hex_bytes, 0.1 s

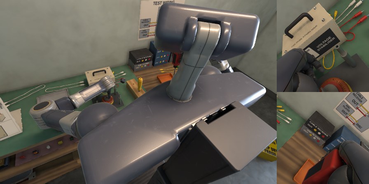R 279 468 743, 0 100 0, -49 0 87, 36, tips 15 13 124, 20 64 127, 4 64 126, -13 55 121, -28 56 109. L -163 718 633, 0 100 0, 44 0 -90, 32, tips 19 -14 124, 15 -78 126, 7 -43 75, -10 -40 66, -21 -39 60. Base. Camera 789, 6 73 68, 100 -8 0

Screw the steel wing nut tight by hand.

800800800800800800C86800800800800800800800800800800800800800800800800800800800800800A11800800800800800800800800800800800800800800800800800800
